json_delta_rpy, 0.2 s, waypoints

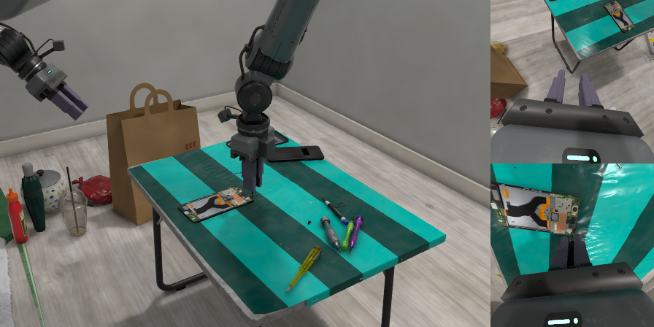R 172 -459 48, 0 0 -100, 87 -49 0, 13. L 319 -20 137, 3 -69 -72, -100 -4 0, 29. Base. Camera -843 -553 637, 88 10 -47, 11 -99 0

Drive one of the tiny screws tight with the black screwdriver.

{"right": {"position": {"x": -1.8, "y": 1.1, "z": -3.8}, "rotation": {"roll": 0.5, "pitch": 0.0, "yaw": -24.9}, "grip": 0.01}, "left": {"position": {"x": -0.1, "y": 0.8, "z": -0.9}, "rotation": {"roll": 0.4, "pitch": 0.3, "yaw": 0.1}}, "base": {"forward": -0.2, "left": -0.1, "turn_left": 0.0}}
